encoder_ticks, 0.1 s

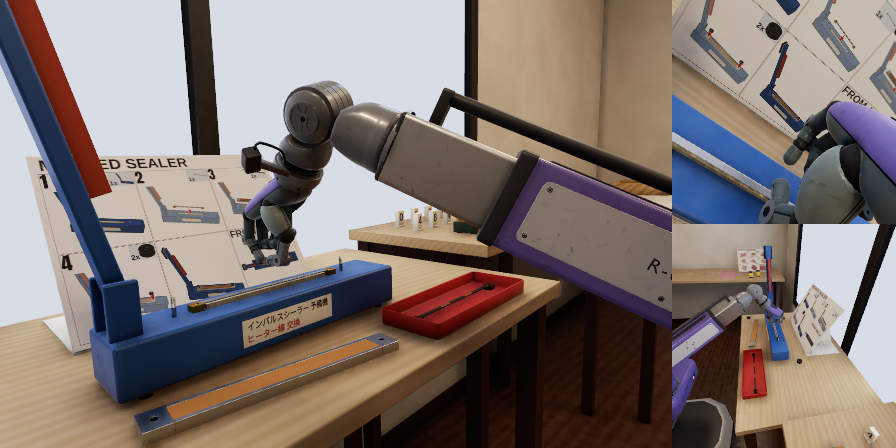R joints -28 116 100 -17 -83 26, 624 259 97, 0 0 -100, 100 -2 0, 3, tips 18 32 104, 18 64 105, 6 36 84, -8 32 77, -18 32 70. Torso joints 346. Base. Camera 111 574 236, 75 -65 -13, -66 -75 -4
1731,3366,100,1856,1107,2345,3,18,32,104,18,64,105,6,36,84,-8,32,77,-18,32,70,346,0,0,2048

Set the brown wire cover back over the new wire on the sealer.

1732,3367,102,1858,1107,2342,3,18,32,104,18,63,105,6,36,86,-8,31,78,-18,32,70,346,0,0,2048
